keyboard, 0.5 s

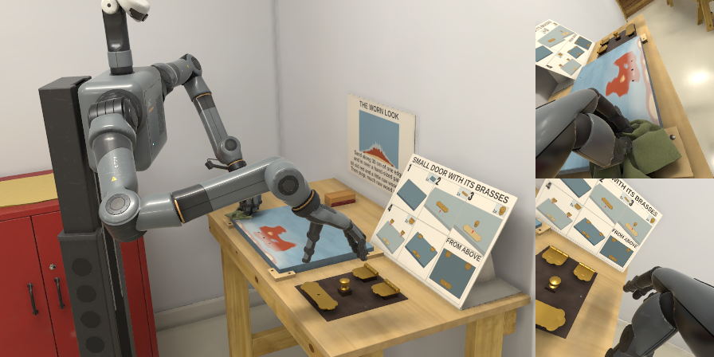R 114 606 1210, 1 100 0, 98 -1 21, 96, tips 17 -13 122, 29 106 123, 6 107 125, -18 107 121. L -113 759 1863, -5 100 -6, -67 1 74, 0, tips 15 -44 120, 25 -58 125, 6 -57 124, -13 -50 121. Camera 803, -2 33 94, 100 5 0

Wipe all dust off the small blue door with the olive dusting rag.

L> d20 s60
